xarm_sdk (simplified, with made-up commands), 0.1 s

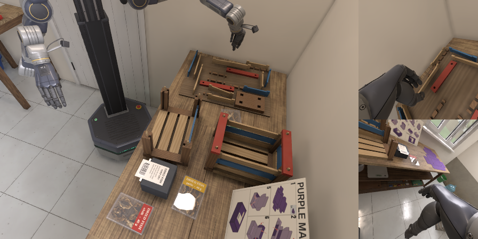R 357 -234 194, 0 0 -100, 100 0 0, 96, tips 15 -12 123, 21 106 124, 4 106 125, -13 107 122, -28 104 102. L 333 683 209, -1 -1 -100, 48 -88 0, 18, tips 15 -30 125, 21 -63 126, 4 -63 126, -13 -64 122, -27 -66 110. Base. Camera 1102 -83 826, -54 31 -78, 43 90 6
right.set_servo_cartesian([356.9, -234.2, 193.8, -179.9, 0.0, 89.9])
right.set_gripper_position(850)
right.move_thumb(14.9, -12.0, 123.1)
right.move_index(21.1, 105.6, 124.2)
right.move_middle(3.9, 106.3, 125.3)
right.move_ring(-12.5, 106.7, 121.6)
right.move_little(-28.2, 104.4, 102.2)
left.set_servo_cartesian([332.6, 683.0, 209.4, 179.9, 0.8, 28.6])
left.set_gripper_position(160)
left.move_thumb(14.5, -30.1, 124.6)
left.move_index(20.9, -63.3, 125.8)
left.move_middle(4.1, -63.0, 125.9)
left.move_ring(-12.9, -63.6, 122.1)
left.move_little(-27.4, -65.5, 109.5)
base.move(0.0, 0.0, 0.0)

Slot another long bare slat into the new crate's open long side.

right.set_servo_cartesian([356.9, -234.1, 193.7, -179.9, 0.0, 89.9])
left.set_servo_cartesian([298.2, 728.3, 200.9, 180.2, 0.3, 36.8])
left.move_thumb(14.7, -31.0, 124.5)
left.move_middle(4.1, -63.1, 125.9)
left.move_ring(-12.8, -63.6, 122.1)
left.move_little(-27.3, -65.2, 109.5)
